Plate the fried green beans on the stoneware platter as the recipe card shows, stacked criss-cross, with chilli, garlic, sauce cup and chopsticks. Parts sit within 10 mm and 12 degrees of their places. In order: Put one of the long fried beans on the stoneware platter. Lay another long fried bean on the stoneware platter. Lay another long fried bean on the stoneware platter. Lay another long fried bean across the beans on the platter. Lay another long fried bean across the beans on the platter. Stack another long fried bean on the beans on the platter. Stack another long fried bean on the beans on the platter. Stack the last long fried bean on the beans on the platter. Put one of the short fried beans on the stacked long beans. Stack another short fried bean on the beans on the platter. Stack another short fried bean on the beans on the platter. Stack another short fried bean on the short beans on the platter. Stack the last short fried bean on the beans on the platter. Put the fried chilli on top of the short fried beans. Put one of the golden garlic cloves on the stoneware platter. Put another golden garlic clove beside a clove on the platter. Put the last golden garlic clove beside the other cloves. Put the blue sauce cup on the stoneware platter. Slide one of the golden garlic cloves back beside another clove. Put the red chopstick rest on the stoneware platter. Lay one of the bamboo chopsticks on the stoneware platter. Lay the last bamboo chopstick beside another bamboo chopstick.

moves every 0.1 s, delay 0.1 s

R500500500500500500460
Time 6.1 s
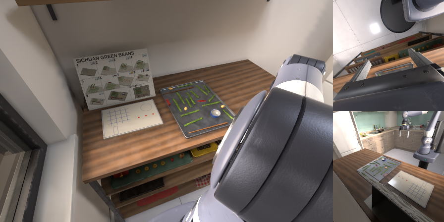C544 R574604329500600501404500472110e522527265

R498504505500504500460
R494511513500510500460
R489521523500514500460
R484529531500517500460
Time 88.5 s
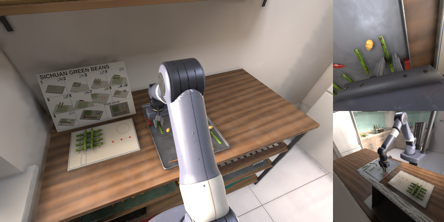C544 R491665395500600500406500466022e509553333

R501499499500500500494
hold
R501499500500500500497
hold
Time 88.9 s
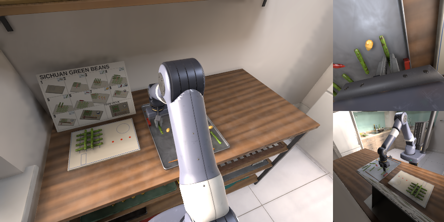C544 R491665395500600500406500466011e509553333

R501500499500500500497
R501500499500500500497
R500499499500500500497
R500499499500500500497
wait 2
R501488500
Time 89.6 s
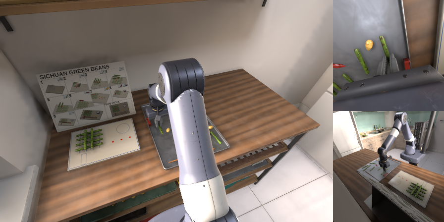C544 R491665395500600500406500466010e509553333

R499476499
R490470496
R478471493
R465477490500501500500
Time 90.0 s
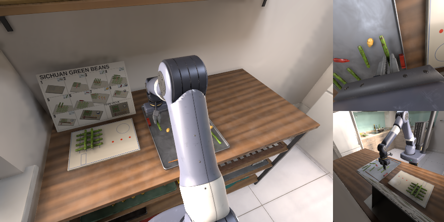C544 R488655394500600500406500466010e509549329

R455485487
R450492485
R451497485
R450499485
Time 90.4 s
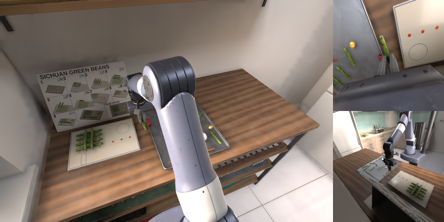C544 R468649389501600500406500467010e502548324

R449500485500501501500
R451500485
R451499485
R450500485
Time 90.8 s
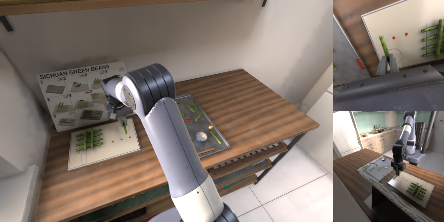C544 R446649383500600500405500468010e491552323

R450500485501501500500
R454502486
R459504488
R469506490
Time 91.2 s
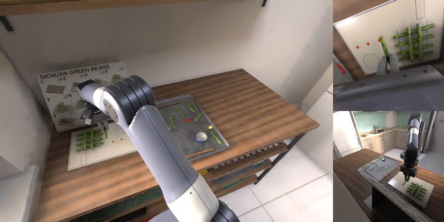C544 R424650377501600500405501468010e480558321

R479507493
R490505496
hold
R501499500500500501500
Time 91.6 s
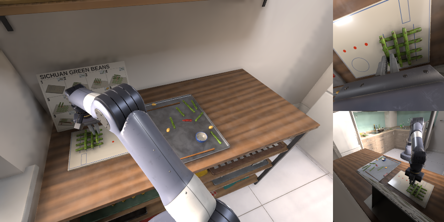C544 R416653375501600500405501468010e473564321

hold
R501500499
R500506499
R499513499500501501500
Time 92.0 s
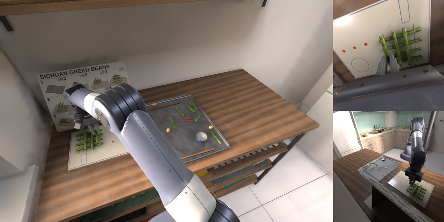C544 R416653375500600500405500468010e473564321

R499515499
R500512499
R501508499
R501505499
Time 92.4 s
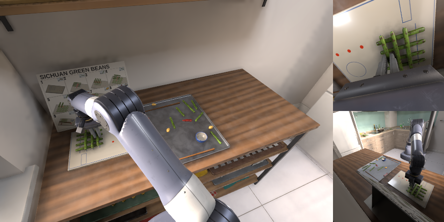C544 R415659375499600500405499469010e472566322

R502502499
hold
R501500500
R501500500
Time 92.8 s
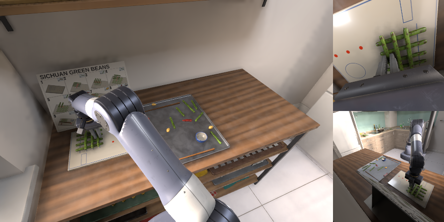C544 R415660375499600500405499469010e472567323

R501500500500500500507
hold
hold
hold
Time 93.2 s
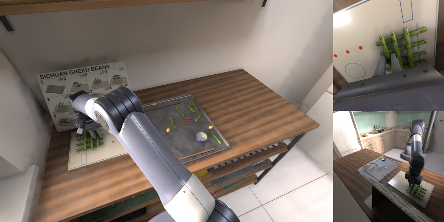C544 R415661375499600500405499469017e472567323

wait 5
R502498499
hold
hold
hold
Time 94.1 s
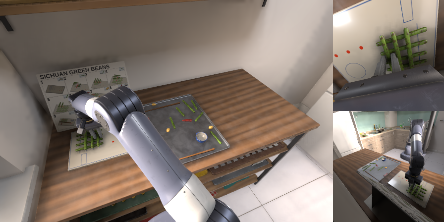C544 R416660375499600500405499469017e472567323

R501488500
R504477500500500500503
R517476503498500499500
R533483507496500498500
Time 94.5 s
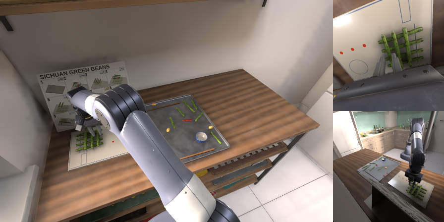C544 R417654375500600500405499469020e473565322

R544490510495501498500
R551493511494501498500
R554497511493501498500
R555499511493501498500
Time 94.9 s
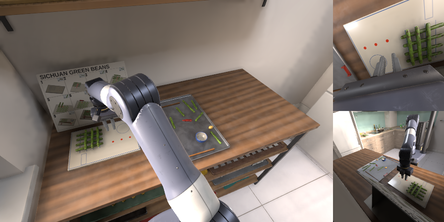C544 R436651379502600491405500470020e482559324

R553499511494500498500
R554498511494500497500
R554499511494501497500
R553499512494501498500
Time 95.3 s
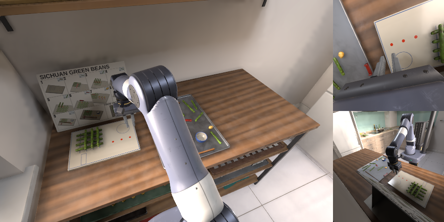C544 R459651384505598482404500471020e493556329

R554499511493501498500
R554499511493500497500
R553499511494500497500
R552500511494501498500
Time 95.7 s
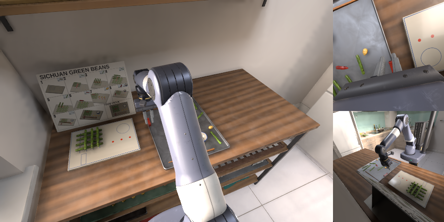C544 R483651389508596472404500472020e503557334

R549502510494501498500
R544504509494500498500
R535506507495500498500
R524508504496500498500
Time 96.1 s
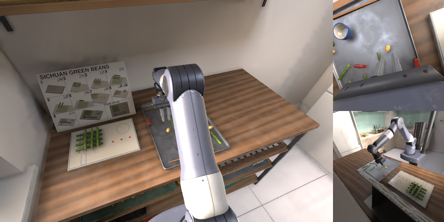C544 R503652393510592463404499473020e512560340

R512505501
R504501500
hold
hold
hold
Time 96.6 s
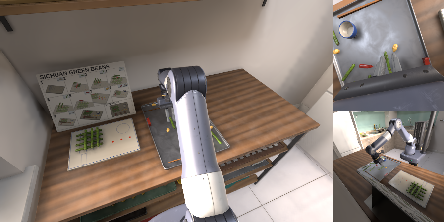C544 R508654394511591461404500473020e514563343

hold
R500500499
hold
hold
R500499499
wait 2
R505494505502499500503
R511489513504497501500
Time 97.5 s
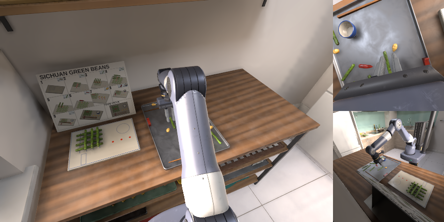C544 R507654394511591461404500473020e514563343

R519489523505495502500
R525492532506494502500
R528495536506494503500
R528498536506495503500
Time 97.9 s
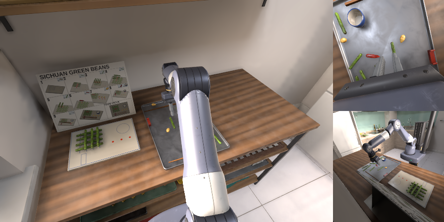C544 R515650404512594468406500466023e518565345

R528500535506495502500
R527501535506494502500
R526502534507494503500
R523505530506495503500
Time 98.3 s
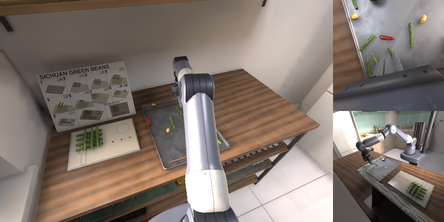C544 R527650420510597477409500458023e524574351

R519507523505495502500
R512508515504496502500
R506504508503498501500
R502501502
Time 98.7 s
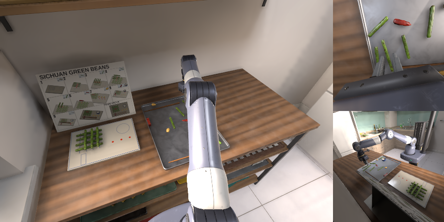C544 R536653430508599485412500452023e529584355

hold
hold
R502510499
R503520499
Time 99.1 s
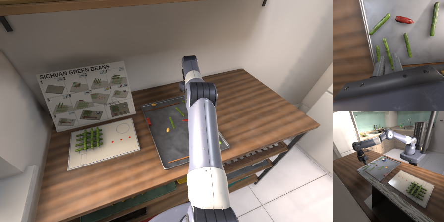C544 R536653431508599486412500452023e529584356

R503522499
R502518498
R502513497
R501508497
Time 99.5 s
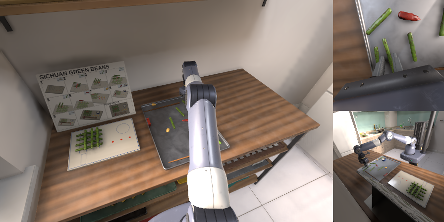C544 R537662431508599486412500452023e530587357

R500503498
hold
hold
R500499499500500501494
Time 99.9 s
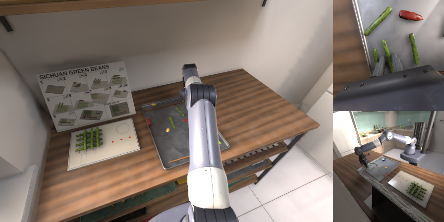C544 R537664430508599486412500452023e530587357

hold
R501499499500500500494
hold
R500499500500500500496
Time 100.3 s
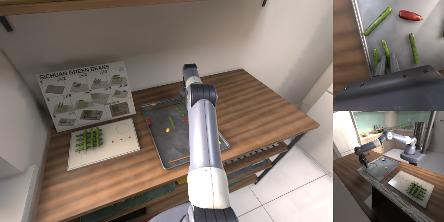C544 R537664430507599486412500452012e530587357

hold
hold
hold
R501499498501500500497
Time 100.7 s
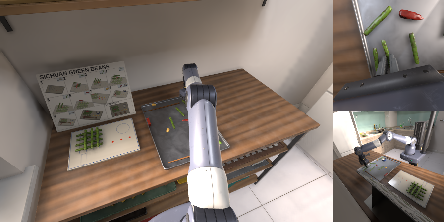C544 R537664431507599486412500452010e530587357

R501499499501500500497
R500499499500500500497
hold
hold
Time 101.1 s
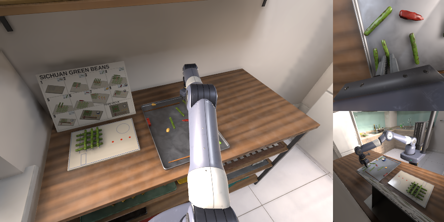C544 R537664431507599486412500452010e530586356

R500488501
R497476501
R487470496
R476471489500501500500
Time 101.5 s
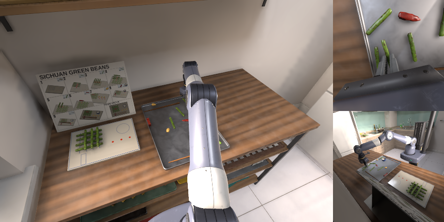C544 R537659431507599486412500452010e530585356

R463477482500502500500
R455486477500502500500
R451493475500502500500
R450497474500502500500
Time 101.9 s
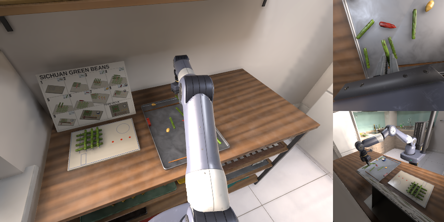C544 R522650425507599486411500454010e522573350

R450499474500502500500
R450499475
R451499476500502500500
R451499475
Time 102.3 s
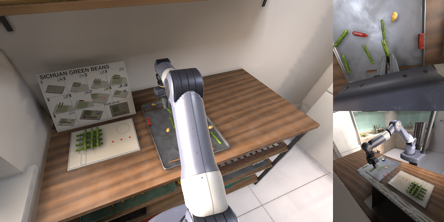C544 R499649414507599486410500456010e512565344

R451499475500502500500
R450499475
R449499475500502501500
R451499475
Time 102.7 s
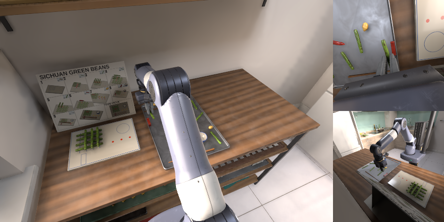C544 R477649404507599486409501458010e501562338

R451499475499502500500
R449499475499502500500
R450500475500502501500
R450499475500502501500
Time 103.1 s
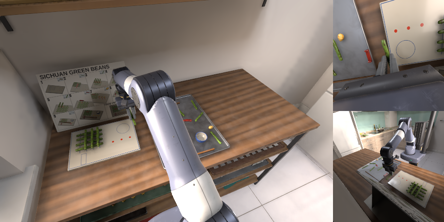C544 R455649394507599485408501461010e491563334

R451499475500502500500
R451500475500502500500
R451499475
R452499475500502501500
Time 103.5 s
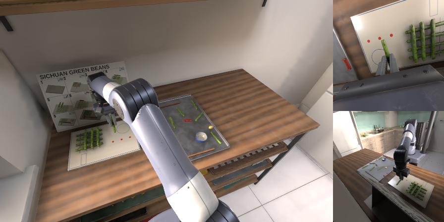C544 R432649383506599485407501464010e480566329

R452500476
R451500476500502500500
R454502477500502500500
R459504479500502501500
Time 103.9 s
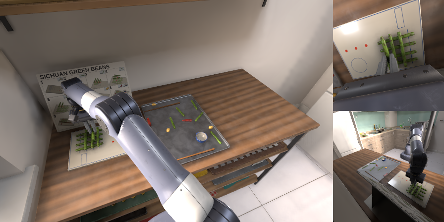C544 R410650373506599485406501466010e468576326

R468507483
R479508488500501500500
R491505494
hold
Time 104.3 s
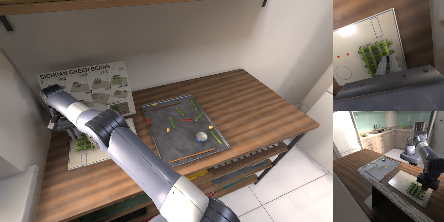C544 R396653366506599485405501469010e459588323

R501499500
hold
hold
hold
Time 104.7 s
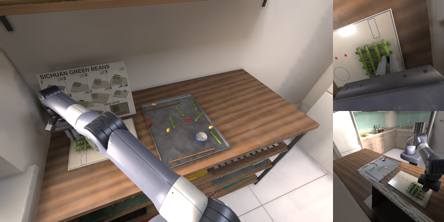C544 R394653365506599485405501469010e458589323

hold
R502498500
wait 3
R503505499500500501500
R505510498
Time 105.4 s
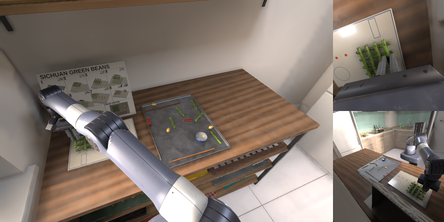C544 R395653366506599485405501469010e459589323

R504510498
R502508498
R502507499
R501504499
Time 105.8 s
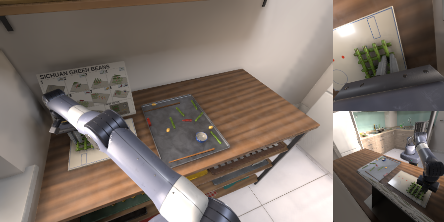C544 R396658365505599485405500469010e459587323

R501502499
hold
hold
hold
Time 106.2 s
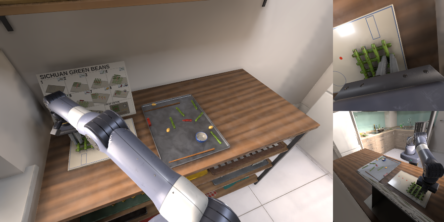C544 R396659365505599485405500469010e459587323

R501499500501501500507
hold
hold
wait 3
R501487501
